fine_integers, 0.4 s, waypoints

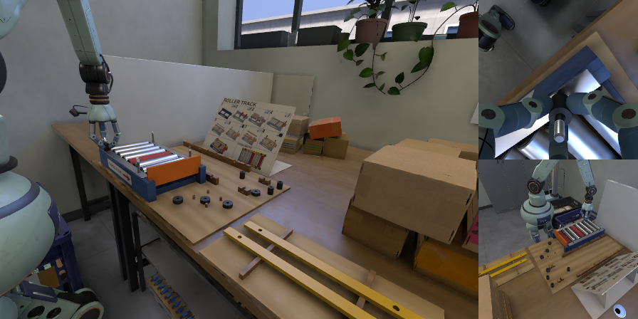R 278 310 847, -1 -1 -100, 94 33 -1, 15, tips 0 -14 146, 15 8 146, -13 8 146. Base. Camera 15 -581 1108, 71 62 -34, 67 -74 6
27758,31038,84737,-18188,-25614,212,1502,0,-1425,14625,1461,844,14632,-1323,788,14643,0,0,0

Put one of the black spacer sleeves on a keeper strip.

27745,31018,84717,-18184,-25618,208,2459,0,-1951,14631,1815,999,14630,-1682,994,14644,6,0,0
